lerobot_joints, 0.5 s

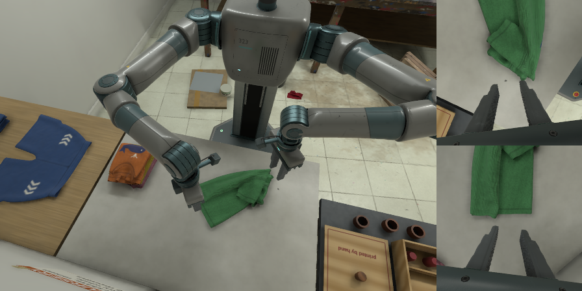R joints 91 24 -85 87 -91 92 -63, 675 -92 142, 5 3 -100, 81 58 6, 41. L joints 107 37 -104 124 -85 81 30, 501 154 142, 5 3 -100, -82 -58 -6, 40. Torso joints 646. Base. Camera 882 57 875, -50 -15 -85, -25 97 -2
{"right_j1.pos": 90.9, "right_j2.pos": 24.0, "right_j3.pos": -85.0, "right_j4.pos": 86.9, "right_j5.pos": -91.4, "right_j6.pos": 92.3, "right_j7.pos": -62.5, "right_grip.pos": 32, "left_j1.pos": 106.7, "left_j2.pos": 37.1, "left_j3.pos": -103.9, "left_j4.pos": 124.1, "left_j5.pos": -84.5, "left_j6.pos": 81.2, "left_j7.pos": 30.3, "left_grip.pos": 31, "t1.pos": 646.4, "forward.pos": 0.0, "left.pos": 0.0, "turn_left.pos": 0.0}

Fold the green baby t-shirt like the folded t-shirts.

{"right_j1.pos": 91.9, "right_j2.pos": 18.7, "right_j3.pos": -85.6, "right_j4.pos": 76.9, "right_j5.pos": -89.9, "right_j6.pos": 94.9, "right_j7.pos": -67.7, "right_grip.pos": 32, "left_j1.pos": 106.0, "left_j2.pos": 38.9, "left_j3.pos": -103.0, "left_j4.pos": 118.9, "left_j5.pos": -81.1, "left_j6.pos": 81.7, "left_j7.pos": 23.9, "left_grip.pos": 33, "t1.pos": 646.4, "forward.pos": 0.0, "left.pos": -0.1, "turn_left.pos": 0.0}
